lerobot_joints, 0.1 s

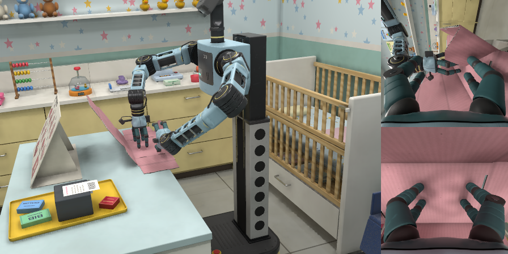R joints 79 25 -102 96 -102 74 -17, 435 -55 837, 0 0 -100, 1 -100 0, 76, tips 18 -45 131, 19 47 131, -19 40 131, -19 -47 131. L joints 65 64 -108 103 1 46 48, 373 92 908, 0 -99 -17, 0 17 -99, 82, tips 18 49 131, 19 -49 131, -19 -49 131, -19 49 131. Torso joints 713. Base. Camera 701 1657 1481, -27 -91 -32, -95 31 -5
{"right_j1.pos": 79.0, "right_j2.pos": 25.1, "right_j3.pos": -102.5, "right_j4.pos": 95.6, "right_j5.pos": -102.1, "right_j6.pos": 74.1, "right_j7.pos": -17.3, "right_grip.pos": 68, "right_thumb_x.pos": 18.5, "right_thumb_y.pos": -45.4, "right_thumb_z.pos": 131.2, "right_index_x.pos": 18.6, "right_index_y.pos": 47.2, "right_index_z.pos": 130.8, "right_middle_x.pos": -18.6, "right_middle_y.pos": 40.5, "right_middle_z.pos": 130.9, "right_ring_x.pos": -18.6, "right_ring_y.pos": -47.2, "right_ring_z.pos": 131.0, "left_j1.pos": 64.7, "left_j2.pos": 64.2, "left_j3.pos": -108.0, "left_j4.pos": 103.4, "left_j5.pos": 0.6, "left_j6.pos": 45.6, "left_j7.pos": 48.4, "left_grip.pos": 73, "left_thumb_x.pos": 18.4, "left_thumb_y.pos": 49.4, "left_thumb_z.pos": 130.8, "left_index_x.pos": 18.6, "left_index_y.pos": -48.9, "left_index_z.pos": 130.8, "left_middle_x.pos": -18.6, "left_middle_y.pos": -48.7, "left_middle_z.pos": 130.8, "left_ring_x.pos": -18.6, "left_ring_y.pos": 49.0, "left_ring_z.pos": 131.1, "t1.pos": 713.3, "forward.pos": 0.0, "left.pos": 0.0, "turn_left.pos": 0.0}

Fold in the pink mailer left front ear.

{"right_j1.pos": 78.4, "right_j2.pos": 25.1, "right_j3.pos": -102.9, "right_j4.pos": 95.1, "right_j5.pos": -102.6, "right_j6.pos": 73.3, "right_j7.pos": -17.8, "right_grip.pos": 71, "right_thumb_x.pos": 18.6, "right_thumb_y.pos": -47.0, "right_thumb_z.pos": 131.3, "right_index_x.pos": 18.6, "right_index_y.pos": 47.0, "right_index_z.pos": 130.8, "right_middle_x.pos": -18.6, "right_middle_y.pos": 47.3, "right_middle_z.pos": 131.7, "right_ring_x.pos": -18.6, "right_ring_y.pos": -47.2, "right_ring_z.pos": 131.0, "left_j1.pos": 62.5, "left_j2.pos": 60.5, "left_j3.pos": -107.0, "left_j4.pos": 104.0, "left_j5.pos": 1.9, "left_j6.pos": 41.0, "left_j7.pos": 46.8, "left_grip.pos": 73, "left_thumb_x.pos": 18.4, "left_thumb_y.pos": 48.8, "left_thumb_z.pos": 131.0, "left_index_x.pos": 18.6, "left_index_y.pos": -49.1, "left_index_z.pos": 130.8, "left_middle_x.pos": -18.6, "left_middle_y.pos": -48.9, "left_middle_z.pos": 130.8, "left_ring_x.pos": -18.6, "left_ring_y.pos": 48.7, "left_ring_z.pos": 131.3, "t1.pos": 712.6, "forward.pos": -0.1, "left.pos": 0.1, "turn_left.pos": 0.0}
